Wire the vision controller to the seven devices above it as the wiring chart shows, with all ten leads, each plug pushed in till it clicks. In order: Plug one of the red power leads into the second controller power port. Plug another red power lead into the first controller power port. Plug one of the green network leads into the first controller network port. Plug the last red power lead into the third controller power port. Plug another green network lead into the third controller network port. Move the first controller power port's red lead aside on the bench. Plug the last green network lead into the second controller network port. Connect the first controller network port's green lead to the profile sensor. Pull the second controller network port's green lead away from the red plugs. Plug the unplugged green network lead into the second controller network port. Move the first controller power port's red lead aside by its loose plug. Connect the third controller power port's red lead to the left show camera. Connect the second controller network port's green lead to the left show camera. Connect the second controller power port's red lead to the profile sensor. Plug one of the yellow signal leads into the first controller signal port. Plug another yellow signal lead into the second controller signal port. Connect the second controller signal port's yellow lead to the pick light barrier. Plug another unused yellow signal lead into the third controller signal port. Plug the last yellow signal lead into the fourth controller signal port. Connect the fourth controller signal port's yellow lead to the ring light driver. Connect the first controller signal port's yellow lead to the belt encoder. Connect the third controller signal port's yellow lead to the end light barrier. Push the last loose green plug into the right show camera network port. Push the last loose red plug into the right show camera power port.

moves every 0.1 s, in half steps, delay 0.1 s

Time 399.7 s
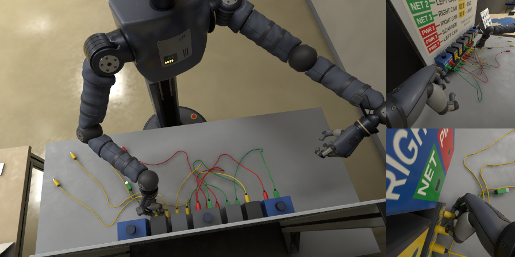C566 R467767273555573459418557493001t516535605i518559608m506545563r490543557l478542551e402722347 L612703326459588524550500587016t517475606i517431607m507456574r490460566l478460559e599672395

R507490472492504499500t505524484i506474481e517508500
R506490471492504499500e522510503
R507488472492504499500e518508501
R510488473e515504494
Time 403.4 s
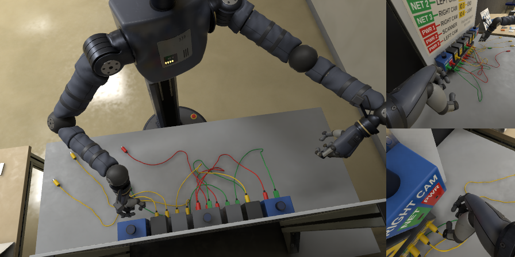C566 R448756276563575478425550457014t517527606i517567607m506544574r490540566l478539559e378708352 L612704326459588524550500587016t517475606i517431607m507456574r490460566l478460559e599672395

R466496505498462507500t500499501i500502501m500500501r500500501l500500501
R468498506496464505500t500498501m500500501
R468498506496464505500
R468498506497464502500
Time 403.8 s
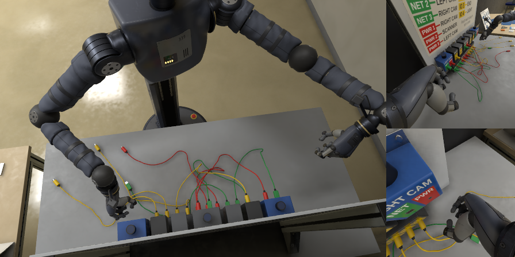C566 R440755278563578497440545434012t517528606i518566607m506544574r490540566l479539560e367693353 L612704326459588524550500587016t517475606i517431607m507456574r490460566l478460559e599672395

R469498505497462502500
R469498505495462504500
R468498506495464504500
R468498506497464502500
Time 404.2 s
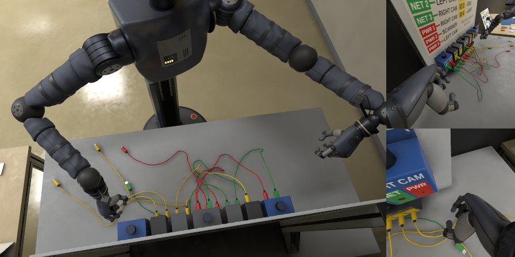C566 R434755280560579510458542420013t517527606i518567608m506544574r490540566l479539560e362684352 L612704326459588524550500587016t517475606i517431607m507456574r490460566l478460559e599672395

R469498505496462501500
R469500505496462501500
R469500505496462501500
R472500506496462498500
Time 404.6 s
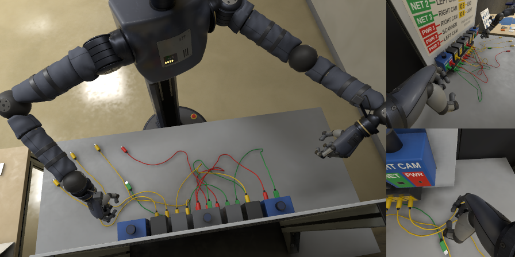C566 R426755282553581525485539409013t517527606i518567608m506544574r490540566l479539560e359669349 L612704326459588524550500587016t517475606i517431607m507456574r490460566l478460559e599672395

R470500507496462498500
R470500507497462500500
R471500508497462500500
R473500507496462498500
